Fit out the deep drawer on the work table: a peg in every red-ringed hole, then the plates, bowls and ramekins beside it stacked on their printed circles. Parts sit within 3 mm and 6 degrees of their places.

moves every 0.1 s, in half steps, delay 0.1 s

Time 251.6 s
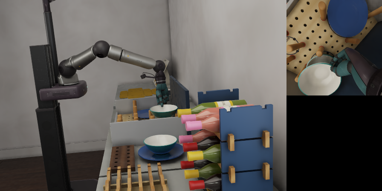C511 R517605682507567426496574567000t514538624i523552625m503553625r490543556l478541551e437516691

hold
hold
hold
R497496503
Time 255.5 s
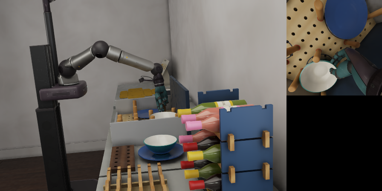C511 R516604687511568428500573569017t514531624i524564625m506562626r490541561l479539556e435514689

R497424503
R499448501l500500503
Rr500500502
hold
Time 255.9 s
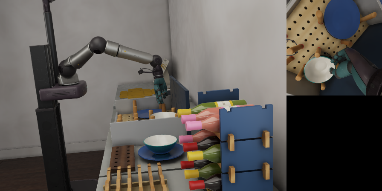C511 R516596687511568428500573569015t515532624i524562625m506562626r490541565l478539559e433510690

hold
Rr500499501
hold
R495498514500496500500t500496500i500503500m500503499
R493498537503490500500
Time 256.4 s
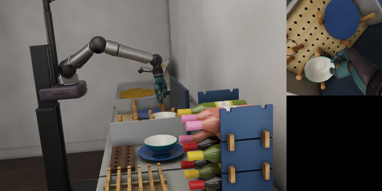C511 R516596687511568428500573569016t515531624i524562625m506562626r490540566l478539560e433510690

R490496570504482501500i500503500m500503500
R485496598506474503500e503488511
R481496619507470504500
R479498631507466504500
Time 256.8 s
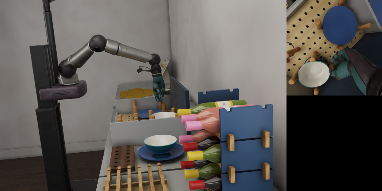C511 R515596701519570432491571570022t515528624i524565625m506565625r490540566l478539560e433507692

R479498637507464504500
R480498638507464504500e519496529
R479498639509464505500
R480498638509464505500
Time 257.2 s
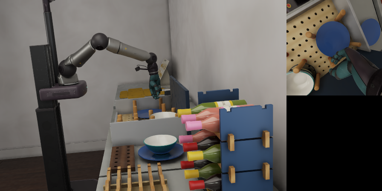C511 R512596723530573439475568569022t515528624i524565625m506565625r490540566l478539560e436506696

R480498638507464507500
R480498638507464507500e534510546
R480496638507464507500e535514547
R479498637507466507500e537518551
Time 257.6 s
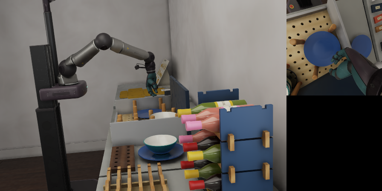C511 R509596749540577451457563564022t515528624i524565625m506565625r490540566l478539560e441506704

R479498637504466507500e539520558
R480498638504464507500
R480498638504464507500
R482498636506464508500
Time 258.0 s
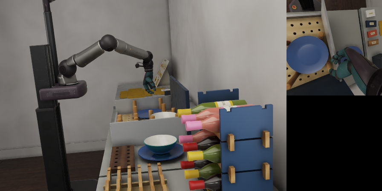C511 R507596769545580460444560557022t515528624i524565625m506565625r490540566l478539560e447509714

R482502636506464508500
R482506636503464508500e537536587
R482512636503464508500e534542592
R480518635503466508500e531546598
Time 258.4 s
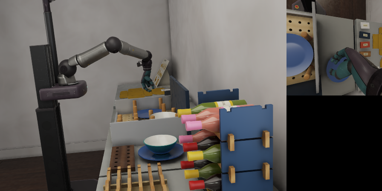C511 R504597792548583471431556546022t515528624i524565625m506565625r490540566l478539560e452514727

R482530631503466508500e527552602
R483544626503468508500e523560604
R484562614502470507500e517566601
R486580597502474504500e513570592
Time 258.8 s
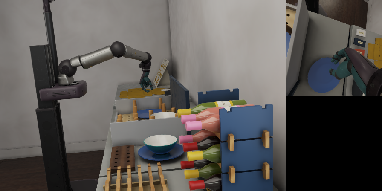C511 R501605815548586482420551531022t515528624i524565625m506565625r490540566l478539560e456523744

R490588570500482503500e508568573
R494582541501488501500
R495562520
R497536506
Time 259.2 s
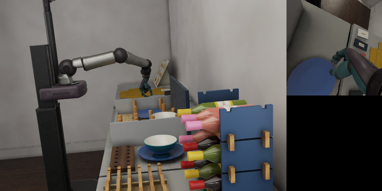C511 R500618823548587485417550526022t515528624i524565625m506565625r490540566l478539560e457532754

hold
hold
hold
hold
hold
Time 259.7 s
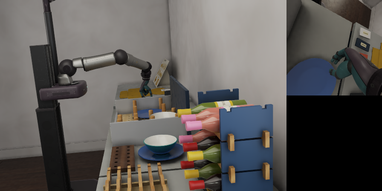C511 R500619823548587485417550526022t515528624i524565625m506565625r490540566l478539560e457534754

hold
hold
R497498497
R498498496
hold
R498498496
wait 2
R501516490
R504534484
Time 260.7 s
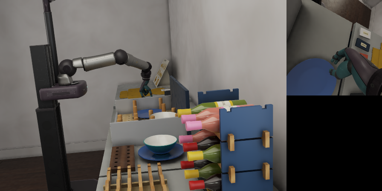C511 R500619822548587485417550526022t515528624i524565625m506565625r490540566l478539560e458534754

R505554483
R504562487
R504566493500500500500
R505560494
